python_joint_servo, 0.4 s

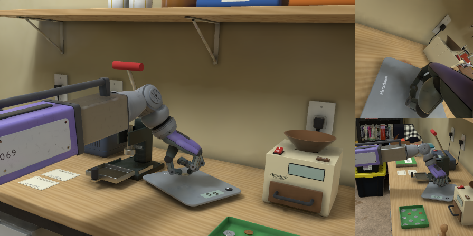R joints 5 96 117 -27 -70 48, 725 -123 29, 0 1 -100, 65 -76 -1, 0, tips 18 34 104, 19 61 104, 7 33 73, -8 29 66, -17 31 58. Torso joints 432. Camera -91 -551 368, 86 48 -19, 50 -87 4
arm.servo_j([0.083, 1.671, 0.117, -0.464, -1.224, 0.845])
arm.gripper.move(0.000)
arm.move_thumb(0.018, 0.034, 0.104)
arm.move_index(0.019, 0.061, 0.104)
arm.move_middle(0.007, 0.033, 0.073)
arm.move_ring(-0.008, 0.029, 0.066)
arm.move_little(-0.017, 0.031, 0.058)
torso.move(0.432)

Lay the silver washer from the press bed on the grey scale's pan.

arm.servo_j([0.087, 1.647, 0.116, -0.470, -1.198, 0.857])
arm.move_thumb(0.018, 0.037, 0.102)
arm.move_index(0.020, 0.056, 0.102)
arm.move_middle(0.007, 0.033, 0.074)
arm.move_ring(-0.008, 0.029, 0.065)
arm.move_little(-0.016, 0.031, 0.060)
